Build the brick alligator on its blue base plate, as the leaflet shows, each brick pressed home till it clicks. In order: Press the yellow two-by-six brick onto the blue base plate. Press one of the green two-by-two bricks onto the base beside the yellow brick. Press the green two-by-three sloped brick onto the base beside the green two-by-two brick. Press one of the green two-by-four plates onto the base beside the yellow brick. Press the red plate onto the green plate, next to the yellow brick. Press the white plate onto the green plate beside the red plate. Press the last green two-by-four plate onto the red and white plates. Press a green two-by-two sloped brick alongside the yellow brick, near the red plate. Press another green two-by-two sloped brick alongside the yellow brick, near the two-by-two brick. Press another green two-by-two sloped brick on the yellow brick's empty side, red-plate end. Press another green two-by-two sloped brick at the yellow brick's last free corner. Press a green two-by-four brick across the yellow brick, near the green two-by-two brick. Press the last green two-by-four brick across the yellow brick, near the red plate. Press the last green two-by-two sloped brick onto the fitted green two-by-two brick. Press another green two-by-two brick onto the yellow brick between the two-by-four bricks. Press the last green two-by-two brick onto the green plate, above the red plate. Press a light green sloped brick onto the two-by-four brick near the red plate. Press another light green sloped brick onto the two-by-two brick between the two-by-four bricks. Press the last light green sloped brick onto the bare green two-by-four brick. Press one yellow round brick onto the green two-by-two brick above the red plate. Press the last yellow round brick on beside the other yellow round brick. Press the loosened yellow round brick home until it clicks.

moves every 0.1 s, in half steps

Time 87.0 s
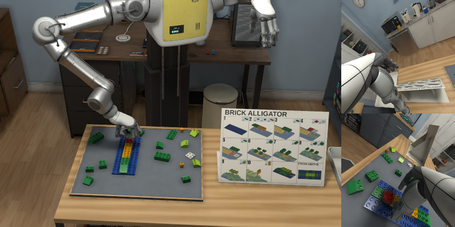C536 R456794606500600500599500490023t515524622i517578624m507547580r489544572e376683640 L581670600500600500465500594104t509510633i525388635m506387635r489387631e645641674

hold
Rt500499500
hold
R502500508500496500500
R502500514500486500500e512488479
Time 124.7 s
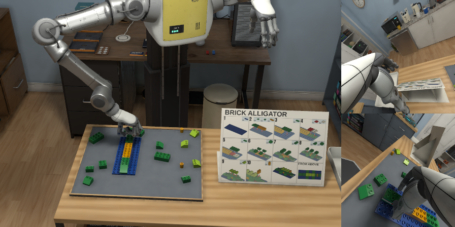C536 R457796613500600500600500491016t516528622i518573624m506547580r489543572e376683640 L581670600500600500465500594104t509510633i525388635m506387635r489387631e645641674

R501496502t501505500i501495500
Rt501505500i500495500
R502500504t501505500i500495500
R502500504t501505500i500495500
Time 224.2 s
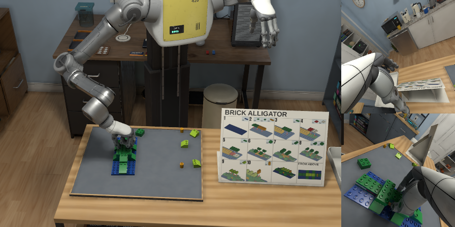C536 R453795593501600499600499500018t515526634i516572634m507548568r489547560e387738666 L581670600500600500465500594104t509510633i525388635m506387635r489387631e645641674

R501496502t500498500i500502501
R501484502
R502470504t499497500i500501500
R503466507500496500500t499497500i500503500m500499505r500498504
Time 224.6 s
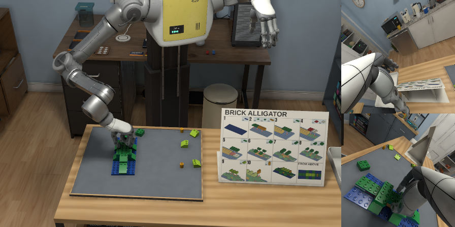C536 R453791593501600499600499500021t514524634i516574635m507548568r489547560e386737666 L581670600500600500465500594104t509510633i525388635m506387635r489387631e645641674

R505470515500488500500i500504500m500499506r500499505
R514482535500470500500m500500506r500499506
R522492556501452502500i500502500m500500507r500499506
R531498576501436502500m500500506e503492474
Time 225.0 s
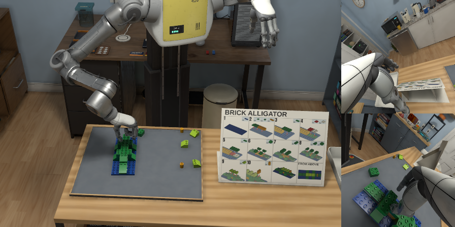C536 R456788601500600499596500527024t514522634i516578635m507547577r489545568e384733664 L581670600500600500465500594104t509510633i525388635m506387635r489387631e645641674

R536500587501424502500i500501500m500500502r500498504e508496470
R537498593503420501500m500500502e512498464
R536500591503420501500e517502461
R532512582503428501500e524512467
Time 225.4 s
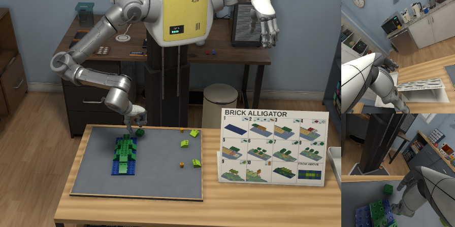C536 R463789618500600499571501571025t514522634i516579635m507547579r489543571e385733658 L581671600500600500465500594104t509510633i525388635m506387635r489387631e645641674

R528526569503442501500
R519526546502462499500
R509520524502480499500
R502510510
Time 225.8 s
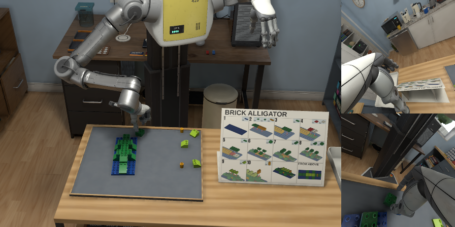C536 R467794629500600500545500589025t514522634i516579635m507547580r489543571e390736655 L581671600500600500465500594104t509510633i525388635m506387635r489387631e645641674

R502502504500498500500
R501500502
hold
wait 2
R498502501500498500500
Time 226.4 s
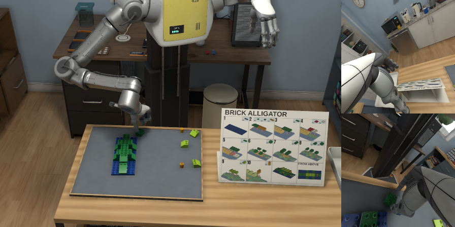C536 R467795628500600500545500589025t514522634i516579635m507547580r489543571e390736654 L581671600500600500465500594104t509510633i525388635m506387635r489387631e645641674

R497508499500494500500
R498518501
R501524502
R501520502
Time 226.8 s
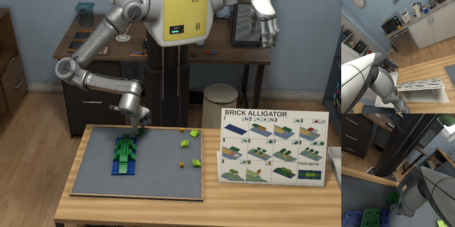C536 R467798628500600500542500591025t514522634i516579635m507547580r489543571e391737654 L581671600500600500465500594104t509510633i525388635m506387635r489387631e645641674

R502512504
R500506504
R499504503t500501500
R501502502t501505500i500496500
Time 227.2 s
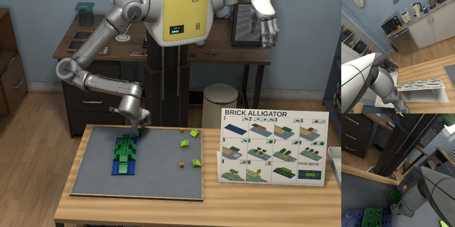C536 R467800628500600500542500591025t514522634i516579635m507547580r489543571e391738655 L581671600500600500465500594104t509510633i525388635m506387635r489387631e645641674

hold
hold
Rt501503500i500496500
Rt501503500
Ri500496500
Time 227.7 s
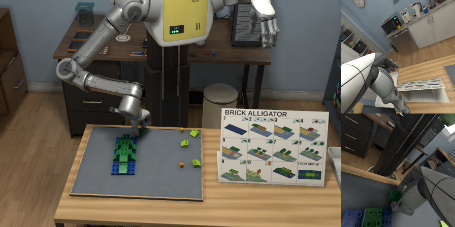C536 R467801628500600500542500591016t515528634i516574635m507547580r489543571e391738655 L581671600500600500465500594104t509510633i525388635m506387635r489387631e645641674

Rt500499500i500501500
Rt500509498i501491498m500500499r500500499
Rt502520494i503480494m500500497r500500497
R500496500t503527491i504473491m500500496
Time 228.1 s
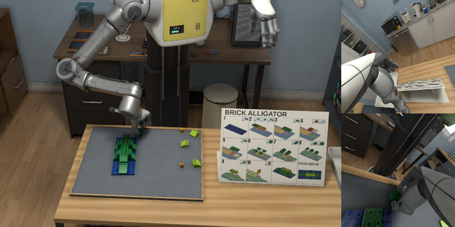C536 R467801628500600500542500591013t515530634i517572635m507547578r489543569e391738655 L581671600500600500465500594104t509510633i525388635m506387635r489387631e645641674

R497484499500504500500t502526491r500500497
R496470495500512500500t502526491m500500497r500500497
R489458485500530500500t502526491m500500497r500500497
R478452473500548500500t502526491m500500497r500500497e469478528
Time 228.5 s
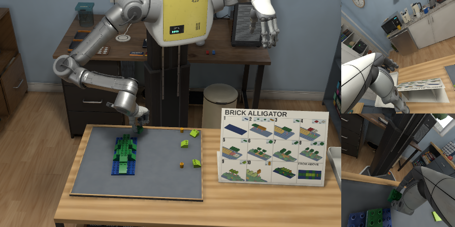C536 R465794625500600500556500583013t515531633i517572635m507547574r489543565e388735656 L582671600500600500465500594104t509510633i525388635m506387635r489387631e645641674

R470458463500566500500t502526491i503474491m500500497r500501497
R465468459500578500500t502526491m500500497r500501497
R463482455500582500500t502526491m500500497
R465494454498580501500t502526491m500500497r500501498e485506567
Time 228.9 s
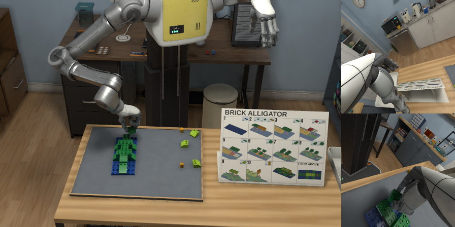C536 R457788616500600501592500539013t515531634i516572635m507547570r489544562e381731667 L581670600500600500465500594104t509510633i525388635m506387635r489387631e645641674

R470498459498572501500t502526491m500501498
R474496468498560501500t502526491m500501498r500501499
R484494481498540501500t502526491m500501499r500502499
R494492492497520499500t502526491
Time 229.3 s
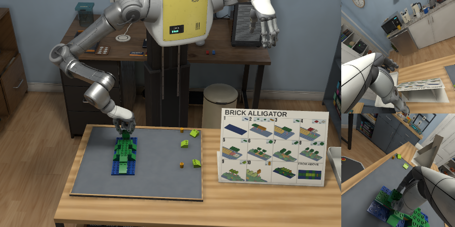C536 R453787609500600500600500502013t515531634i516572635m507548568r489546561e380733677 L581671600500600500465500594104t509510633i525388635m506387635r489387631e645641674

Rt502526491
R501498502t502526491
R499498503t502526491
Rt502526491
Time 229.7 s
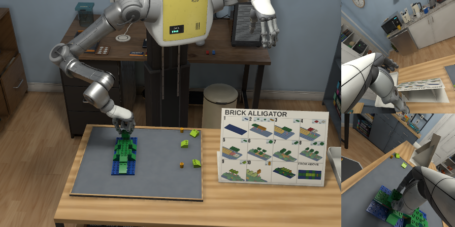C536 R452787609500600500600500501013t515531634i516572635m507548568r489547560e380733679 L581671600500600500465500594104t509510633i525388635m506387635r489387631e645641674

Rt502526491
R502502504t502526491
R500506504500498500500t502526491
R499512503t502526491
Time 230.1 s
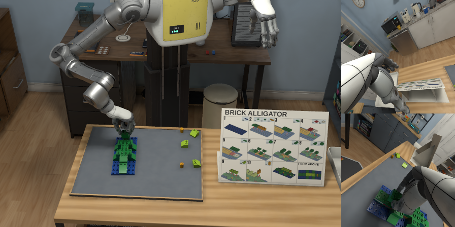C536 R452788609500600500600500501013t515531634i516572635m507548568r489547560e380733679 L581671600500600500465500594104t509510633i525388635m506387635r489387631e645641674

R501516502t502526491
R501518502t501526491
R500516500t501526491
R502512499t501526491
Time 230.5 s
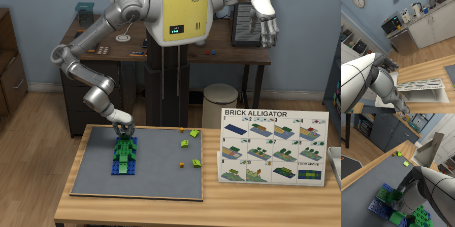C536 R452792609501600500600499502013t515531634i516572635m507548568r489547560e381734679 L581671600500600500465500594104t509510633i525388635m506387635r489387631e645641674

R503508501t501526491
R501506502t501526491
R501506502t501526491
R501504502t501526491
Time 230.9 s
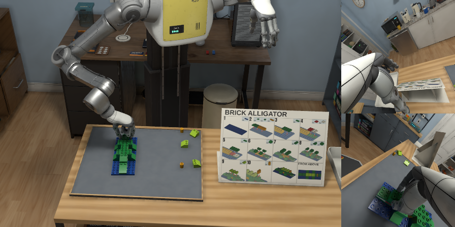C536 R452794609501600500600500502013t515531634i516572635m507548568r489547560e381735679 L581671600500600500465500594104t509510633i525388635m506387635r489387631e645641674

Rt501526491
Rt501526491
Rt501526491i505474490
Rt501526491
R501498502t501526491
R501496502500498500500t501526491
